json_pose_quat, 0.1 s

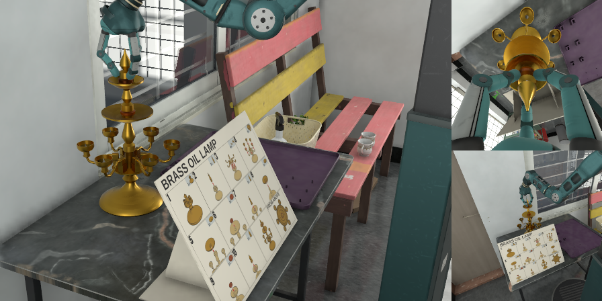R 553 271 346, 0 -1 -100, -77 -64 1, 26, tips 0 -21 152, 19 11 152, -19 11 152. Base. Camera -355 1245 718, 49 -77 -40, -84 -55 3
{"arm": {"position": [0.553, 0.271, 0.346], "rotation": [0.004, 0.906, -0.423, 0.003], "gripper": 0.026, "thumb": [0.000, -0.021, 0.152], "index": [0.019, 0.011, 0.152], "middle": [-0.019, 0.011, 0.152]}, "base": [0.000, 0.000, 0.000]}

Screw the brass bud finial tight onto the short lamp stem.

{"arm": {"rotation": [0.004, 0.922, -0.387, 0.003], "gripper": 0.029, "thumb": [0.000, -0.023, 0.152], "index": [0.019, 0.012, 0.152], "middle": [-0.020, 0.012, 0.152]}}
